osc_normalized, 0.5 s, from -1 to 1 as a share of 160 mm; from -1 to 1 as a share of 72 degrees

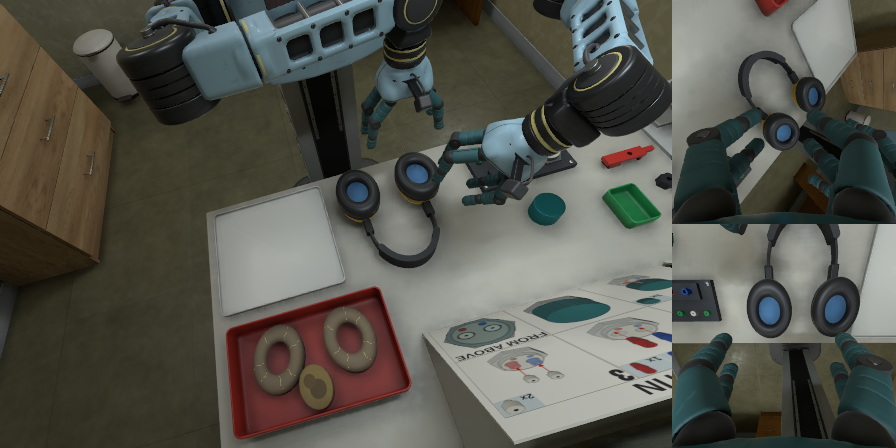R 354 53 174, 0 0 -100, -9 -100 0, 108, tips 19 -62 131, 19 62 131, -19 62 131, -19 -62 131. L 499 82 172, -34 -46 -82, -58 -58 57, 46, tips 19 31 131, 19 -31 131, -19 -30 131, -19 31 131. Base. Camera 761 -156 626, -50 6 -86, 34 93 -13

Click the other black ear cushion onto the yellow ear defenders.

done
